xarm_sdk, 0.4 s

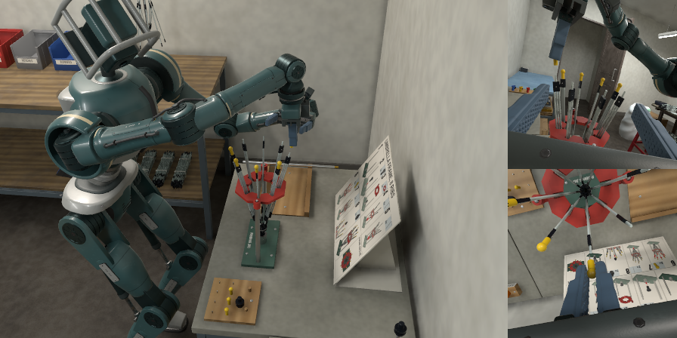R 561 12 394, 6 0 -100, -18 98 -1, 10. L 501 161 344, -14 -96 23, -99 15 1, 100. Base. Camera 828 -1162 1149, -25 78 -58, 95 30 -2
right.set_servo_cartesian([561.4, 11.6, 394.4, -179.4, 3.5, -169.6])
right.set_gripper_position(78)
left.set_servo_cartesian([500.9, 160.6, 344.0, 3.0, -76.7, 78.5])
left.set_gripper_position(773)
base.move(0.0, 0.0, 0.0)

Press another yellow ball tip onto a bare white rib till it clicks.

right.set_servo_cartesian([560.2, 12.6, 380.5, -179.5, 3.8, -169.7])
right.set_gripper_position(1)
left.set_servo_cartesian([500.9, 160.5, 344.0, 3.0, -76.7, 78.5])
